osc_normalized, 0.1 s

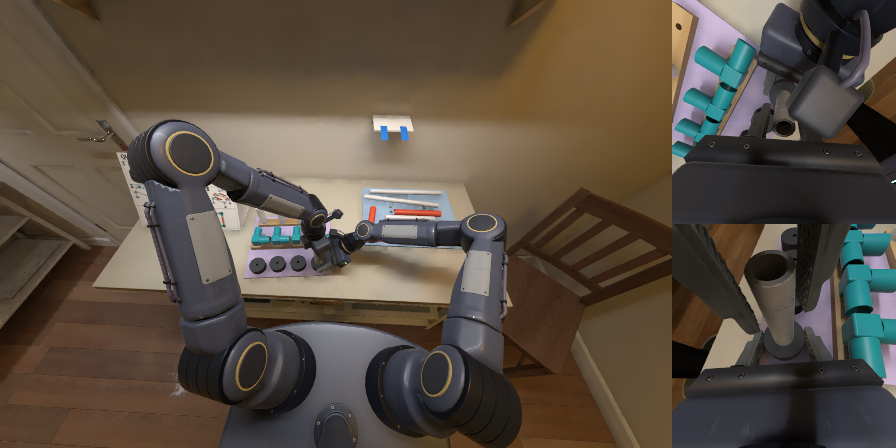R 408 111 29, -24 73 -64, 95 32 0, 57. L 408 112 103, 1 -1 -100, -79 -62 0, 38. Base. Camera 46 8 780, 58 7 -81, 11 -99 0

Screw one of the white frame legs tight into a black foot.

[0.000, 0.000, 0.000, 0.000, 0.000, 0.000, 0.15, 0.000, 0.000, 0.000, 0.001, 0.000, 0.317, 0.31, 0.000, 0.000, 0.000]
